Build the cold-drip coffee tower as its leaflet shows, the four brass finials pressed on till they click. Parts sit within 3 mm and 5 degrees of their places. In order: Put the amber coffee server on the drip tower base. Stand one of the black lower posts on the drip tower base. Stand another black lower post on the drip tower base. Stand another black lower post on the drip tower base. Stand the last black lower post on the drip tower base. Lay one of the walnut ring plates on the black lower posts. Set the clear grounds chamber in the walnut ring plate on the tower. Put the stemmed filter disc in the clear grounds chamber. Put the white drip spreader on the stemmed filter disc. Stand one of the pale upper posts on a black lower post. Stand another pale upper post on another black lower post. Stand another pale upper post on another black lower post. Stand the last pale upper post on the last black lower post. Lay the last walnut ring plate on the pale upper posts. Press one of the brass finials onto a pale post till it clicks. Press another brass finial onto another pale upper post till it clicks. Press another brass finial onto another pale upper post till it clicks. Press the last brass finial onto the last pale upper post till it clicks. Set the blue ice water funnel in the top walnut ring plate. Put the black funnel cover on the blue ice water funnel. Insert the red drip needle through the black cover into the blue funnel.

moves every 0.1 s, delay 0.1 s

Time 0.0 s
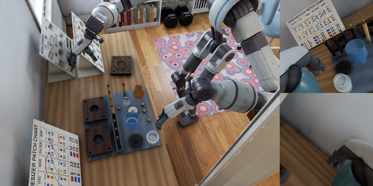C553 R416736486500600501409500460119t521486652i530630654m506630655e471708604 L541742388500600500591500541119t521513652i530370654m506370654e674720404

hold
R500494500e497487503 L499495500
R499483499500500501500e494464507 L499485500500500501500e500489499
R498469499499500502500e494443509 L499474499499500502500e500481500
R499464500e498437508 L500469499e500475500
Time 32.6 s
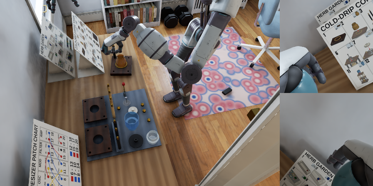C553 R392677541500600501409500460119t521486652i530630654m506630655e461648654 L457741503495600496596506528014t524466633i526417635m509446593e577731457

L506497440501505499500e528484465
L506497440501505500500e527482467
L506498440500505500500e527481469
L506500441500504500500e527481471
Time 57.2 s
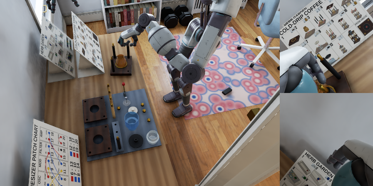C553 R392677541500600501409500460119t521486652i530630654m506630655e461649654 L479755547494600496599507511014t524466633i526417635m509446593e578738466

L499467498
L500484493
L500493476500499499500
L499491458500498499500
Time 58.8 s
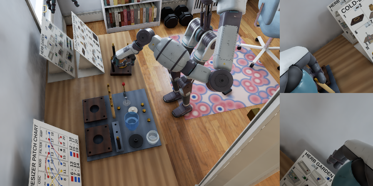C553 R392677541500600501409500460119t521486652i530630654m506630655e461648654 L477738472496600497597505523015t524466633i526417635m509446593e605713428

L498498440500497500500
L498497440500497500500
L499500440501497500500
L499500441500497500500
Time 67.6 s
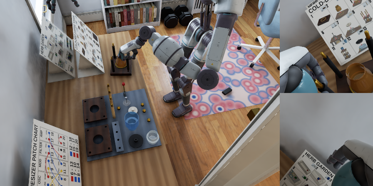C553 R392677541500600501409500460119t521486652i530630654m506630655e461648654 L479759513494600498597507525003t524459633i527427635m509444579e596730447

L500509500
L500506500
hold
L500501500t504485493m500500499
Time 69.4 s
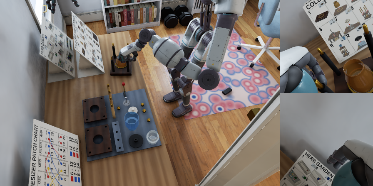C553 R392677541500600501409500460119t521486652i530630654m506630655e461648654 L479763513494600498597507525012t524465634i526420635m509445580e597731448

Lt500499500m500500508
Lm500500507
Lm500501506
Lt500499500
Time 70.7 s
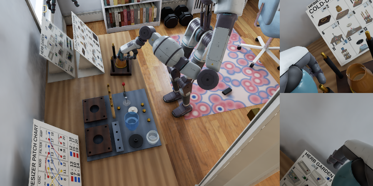C553 R392677541500600501409500460119t521486652i530630654m506630655e461648654 L479755513493600498597507525016t524468633i526416635m509446592e594729446

L496455494t500509501i499491500e480487492
L490466486t500505500e483486491
L481476473e487484488
L473479462t500501499
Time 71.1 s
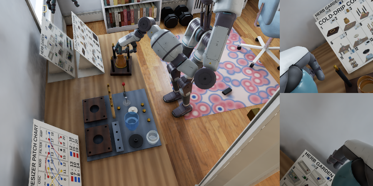C553 R392677541500600501409500460119t521486652i530630654m506630655e461649654 L476740508493600498597507525029t524476634i525407635m509446592e588724443

L469485456500500499500
L468492455
L467497454
L467502454500501500500e495485489
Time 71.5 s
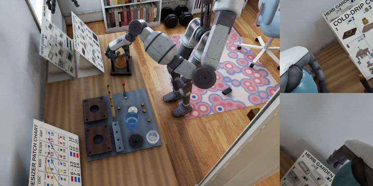C553 R392677541500600501409500460119t521486652i530630654m506630655e461648654 L463736490495600498597505525029t524476633i525407635m509446592e584717438

L467506454e494486491
L467509454e493489493
L468513455e493493497
L468516456e491494499
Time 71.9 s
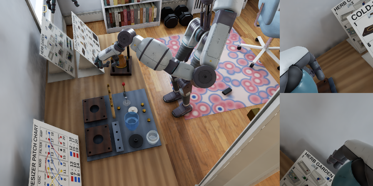C553 R392678541500600501409500460119t521486652i530630654m506630655e461649654 L450739471496600499597504524029t524476633i525407635m509446592e581712435

L468519457500500501500
L469523458500501500500
L470526459
L471528460
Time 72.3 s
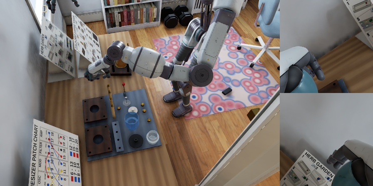C553 R392677541500600501409500460119t521486652i530630654m506630655e461648654 L437748454497600499597503523029t524476633i525407635m509446592e575710436

L472532462
L474536464
L475539466
L476540468500500501500
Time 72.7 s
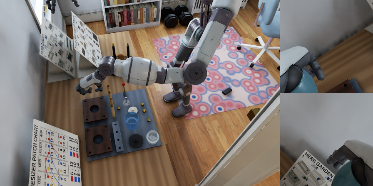C553 R392677541500600501409500460119t521486652i530630654m506630655e461648654 L426761440497600499597503523029t524476633i525407635m509446592e568710440

L480538473
L484534479e482498511
L489527486
L493517490
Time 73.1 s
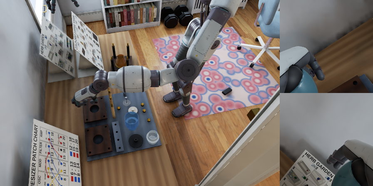C553 R392677541500600501409500460119t521486652i530630654m506630655e461648654 L419774430497600500597503523029t524476633i525407635m509446592e560709445

L497511497499500500500
hold
hold
hold
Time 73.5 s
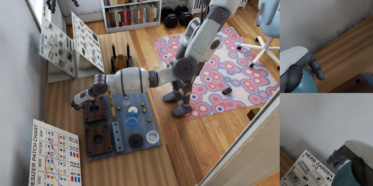C553 R392677541500600501409500460119t521486652i530630654m506630655e461648654 L418777430497600499597503523029t524476633i525407635m509446592e558709446

hold
hold
L500508500
L501515501500501500500
L501521501
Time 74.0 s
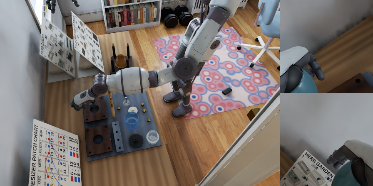C553 R392677541500600501409500460119t521486652i530630654m506630655e461648654 L419780430497600499597503523029t524476633i525407635m509446592e558710447

L500519500
L499518500
L500517500t500498500i500502500
L500513500t500495500i500505500
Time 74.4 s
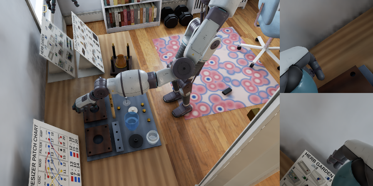C553 R392677541500600501409500460119t521486652i530630654m506630655e461648654 L419787430497600499597503522029t524476633i525407635m509446592e557711450

L500508500
Lt500495500i501505500
L500501500i501505500
Li501505500
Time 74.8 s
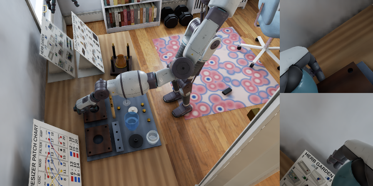C553 R392677541500600501409500460119t521486652i530630654m506630655e461648654 L419789430497600499597503522021t524471633i525414635m509446592e556712450

Lt500502500i500501500
Lt500496498i500506497m500500498
Lt501489497i502511495m500500496
Lt502484495i503515493
Lm500500496
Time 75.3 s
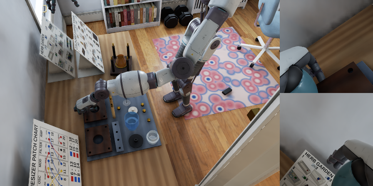C553 R392677541500600501409500460119t521486652i530630654m506630655e461648654 L419790430497600499597503522018t525470633i526416634m509446589e556712450

L500497500t501484495i502516494m500500496
L500492500m500500496
L500483500m500500496
L500475500t501484494i503516494m500500496
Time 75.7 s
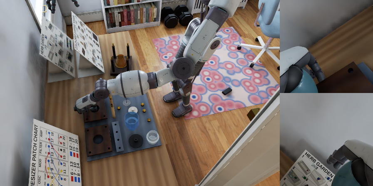C553 R392678541500600501409500460119t521486652i530630654m506630655e461648654 L419787430497600499597503522018t525469634i525416635m509446584e557712449

L500474500
L501480500m500500497
L501489501
Lm500499498
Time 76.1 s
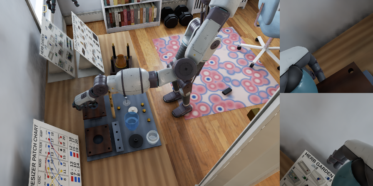C553 R392677541500600501409500460119t521486652i530630654m506630655e461648654 L419778430497600499597504522018t525469634i526416635m509446580e559710447

hold
hold
hold
L500487500
